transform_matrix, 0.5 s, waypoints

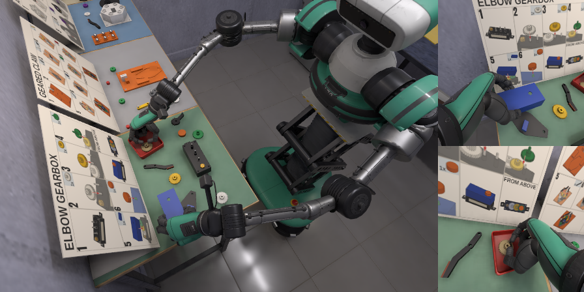R 725 -202 22, 13 31 -94, 93 -36 1, 5, tips 17 31 107, 18 58 109, 6 45 63, -10 43 56, -22 42 51. L 733 104 82, 0 -56 -83, -100 0 0, 47, tips 15 -16 124, 23 -77 125, 7 -77 125, -10 -43 55, -22 -42 51. Base. Camera 753 334 795, -28 -45 -85, -88 47 5
right matrix: 0.340 0.931 0.130 0.725 0.879 -0.364 0.308 -0.202 0.334 0.009 -0.942 0.022; gripper: 0.005; thumb: 0.017 0.031 0.107; index: 0.018 0.058 0.109; middle: 0.006 0.045 0.063; ring: -0.010 0.043 0.056; little: -0.022 0.042 0.051
left matrix: -0.003 -1.000 -0.003 0.733 -0.831 0.004 -0.557 0.104 0.557 0.001 -0.831 0.082; gripper: 0.047; thumb: 0.015 -0.016 0.124; index: 0.023 -0.077 0.125; middle: 0.007 -0.077 0.125; ring: -0.010 -0.043 0.055; little: -0.022 -0.042 0.051
base: 0.000 0.000 0.000

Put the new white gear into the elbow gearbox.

right matrix: 0.185 0.980 0.073 0.697 0.922 -0.199 0.332 -0.147 0.340 0.006 -0.940 0.062; gripper: 0.030; thumb: 0.014 0.016 0.107; index: 0.015 0.078 0.107; middle: 0.006 0.043 0.073; ring: -0.010 0.039 0.064; little: -0.021 0.038 0.058
left matrix: -0.003 -1.000 -0.002 0.733 -0.831 0.004 -0.557 0.104 0.557 0.000 -0.831 0.082; gripper: 0.032; thumb: 0.019 -0.058 0.109; index: 0.022 -0.055 0.120; middle: 0.005 -0.056 0.118; little: -0.022 -0.041 0.051
